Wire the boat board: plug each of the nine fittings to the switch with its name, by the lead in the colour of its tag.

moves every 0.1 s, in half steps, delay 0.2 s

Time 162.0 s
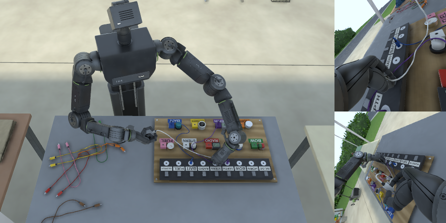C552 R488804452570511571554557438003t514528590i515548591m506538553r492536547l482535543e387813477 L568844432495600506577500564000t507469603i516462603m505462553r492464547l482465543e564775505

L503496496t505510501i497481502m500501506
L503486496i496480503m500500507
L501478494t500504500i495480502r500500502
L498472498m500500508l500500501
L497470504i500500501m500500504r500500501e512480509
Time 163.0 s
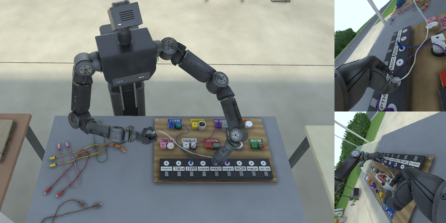C552 R488804452570511571554557438003t514528590i515548591m506538553r492536547l482535543e387813477 L569839431496600505577500564013t513478604i513442605m506463563r492466555l482467550e567772507

hold
L497496504498500498500t500498500i500503500
L494488499493500494500t500496500i500505500
L491480494488500489500t500496500
Lt500496500i501505500
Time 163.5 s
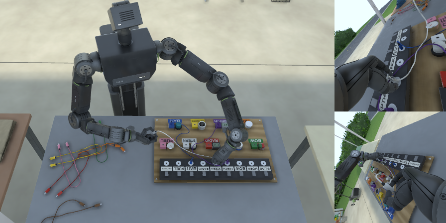C552 R488804452570511571554557438003t514528590i515548591m506538553r492536547l482535543e387813477 L569838431496600505577500564011t513478604i513444605m506463563r492466555l482467550e567771508

L495488497493500494500t500496500i501505500
Lt500496500
Lt500496500
Lt501493498i501508497m500500499
Lt500499500i499500500m499500500
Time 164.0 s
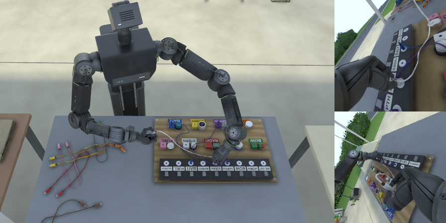C552 R488804452570511571554557438003t514528590i515548591m506538553r492536547l482535543e387813477 L568836430500600500577500564002t513472604i514451605m506463563r492466555l482467550e569770511

Lt500495499i500505499m500500499
Lt500495498i501505498m500500498r500500498l500500498
Lt500494498i501506498m500500497
Li501506498r500500497
Lm500500497l501500498
L496502501r500500498
L496508501m500500497r500500498l501499498
L497512504t500496499i501504499r500500498
